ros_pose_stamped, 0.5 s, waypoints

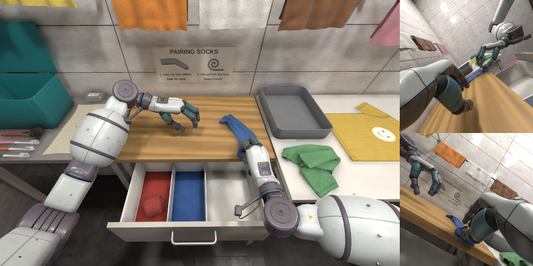R 599 -167 876, 78 5 -62, 62 4 79, 13, tips 21 42 153, 30 76 155, 6 75 154. L 708 47 899, 0 -50 -87, 0 87 -50, 36, tips 21 -30 153, 30 -86 154, 6 -86 154. Base. Head 0 48. Camera 208 0 1409, 67 0 -74, 0 -100 0
right_pose: {position: {x: 0.5986, y: -0.1671, z: 0.8762}, orientation: {x: 0.616, y: 0.656, z: 0.320, w: 0.297}}
right_gripper: {position: 0.0131}
right_thumb: {thumb_x: 0.0214, thumb_y: 0.0420, thumb_z: 0.1528}
right_index: {index_x: 0.0297, index_y: 0.0759, index_z: 0.1549}
right_middle: {middle_x: 0.0057, middle_y: 0.0750, middle_z: 0.1542}
left_pose: {position: {x: 0.7076, y: 0.0467, z: 0.8993}, orientation: {x: -0.001, y: 0.966, z: -0.260, w: 0.002}}
left_gripper: {position: 0.0359}
left_thumb: {thumb_x: 0.0213, thumb_y: -0.0298, thumb_z: 0.1530}
left_index: {index_x: 0.0300, index_y: -0.0862, index_z: 0.1545}
left_middle: {middle_x: 0.0059, middle_y: -0.0860, middle_z: 0.1545}
base: {forward: 0.0000, left: 0.0000, turn_left: 0.000}
head: {pan: 0.000, tilt: 0.837}

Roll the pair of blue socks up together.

right_pose: {position: {x: 0.5952, y: -0.1673, z: 0.8747}, orientation: {x: 0.603, y: 0.658, z: 0.333, w: 0.304}}
right_gripper: {position: 0.0062}
right_thumb: {thumb_x: 0.0212, thumb_y: 0.0443, thumb_z: 0.1527}
right_index: {index_x: 0.0297, index_y: 0.0709, index_z: 0.1542}
right_middle: {middle_x: 0.0057, middle_y: 0.0710, middle_z: 0.1542}
left_pose: {position: {x: 0.7076, y: 0.0466, z: 0.8990}, orientation: {x: -0.001, y: 0.966, z: -0.260, w: 0.002}}
left_gripper: {position: 0.0361}
left_thumb: {thumb_x: 0.0215, thumb_y: -0.0295, thumb_z: 0.1531}
left_index: {index_x: 0.0300, index_y: -0.0861, index_z: 0.1545}
base: {forward: -0.0001, left: 0.0000, turn_left: 0.000}
head: {pan: 0.000, tilt: 0.835}
